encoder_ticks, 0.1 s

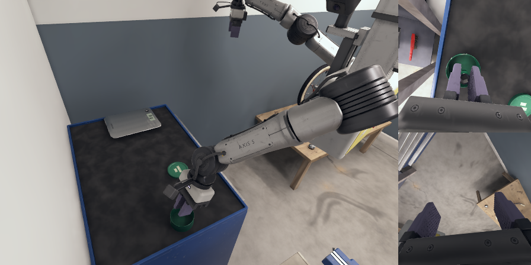R joints 122 -16 -115 20 -47 107 -13, 605 61 342, 0 1 -100, 76 -65 0, 94. L joints 33 139 -82 117 84 -34 -100, 100 728 71, 5 43 -90, 99 -12 0, 16. Torso joints 404. Base. Camera -178 952 631, 57 -53 -62, -63 -77 7
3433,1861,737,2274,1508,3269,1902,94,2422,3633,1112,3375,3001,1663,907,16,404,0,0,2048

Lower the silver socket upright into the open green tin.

3433,1861,737,2275,1508,3269,1902,94,2421,3608,1096,3375,2950,1673,956,0,404,0,0,2048
